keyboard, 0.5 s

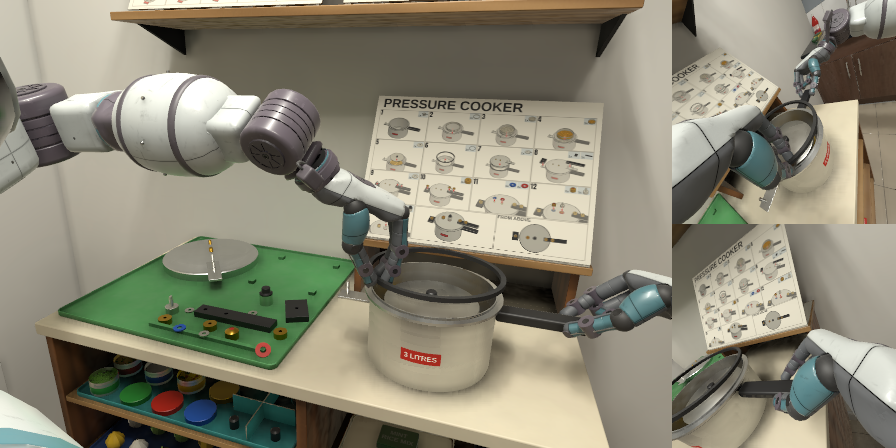R 358 346 590, -78 57 27, 33 0 94, 11, tips 22 37 153, 23 81 154, 9 55 78. L 65 286 619, 9 100 4, -92 10 -38, 1, tips 22 -47 153, 33 -68 155, 6 -70 155. Base. Camera 455, 0 32 95, 100 -1 0

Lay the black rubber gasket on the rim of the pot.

R> x11 L> d3 f15 w2 j1 x1 middle 0 2 -1
